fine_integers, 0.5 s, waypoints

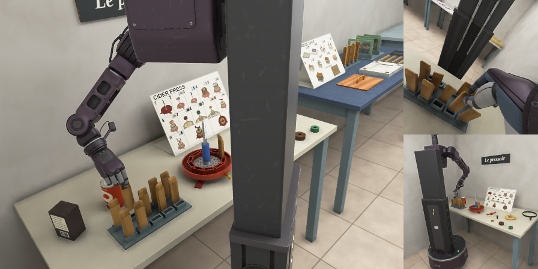R 310 -64 144, -12 -13 -98, -86 50 4, 0, tips 12 33 105, 14 47 106, 6 36 57, -8 34 52, -18 34 46. Base. Camera -186 537 670, 33 -82 -47, -94 -34 -8
30988,-6393,14357,14863,-25718,746,0,1244,3272,10480,1353,4748,10565,555,3639,5738,-789,3432,5173,-1785,3380,4649,0,0,0

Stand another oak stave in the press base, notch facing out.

29664,-8350,24518,16396,-24759,862,0,1266,3730,10344,1425,4279,10424,551,3632,5711,-795,3452,5170,-1768,3389,4650,3,8,2
